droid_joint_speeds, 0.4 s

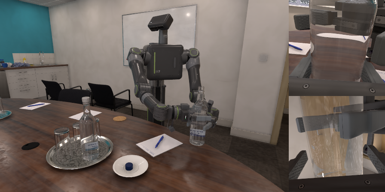R joints 52 7 34 96 -78 -94, 696 -7 193, 11 99 -8, -99 11 0, 110. L joints 34 -5 54 90 -43 86, 704 -40 136, 59 -81 -1, -81 -59 0, 72. Torso joints 681. Camera 1416 -462 481, -95 22 -24, 22 97 0

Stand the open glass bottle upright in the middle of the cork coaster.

[-0.01, 0.00, 0.02, 0.00, 0.00, 0.01, 0.00, 0.00, 0.00, 0.00, 0.00, 0.00, 0.00, 0.43, 0.000]
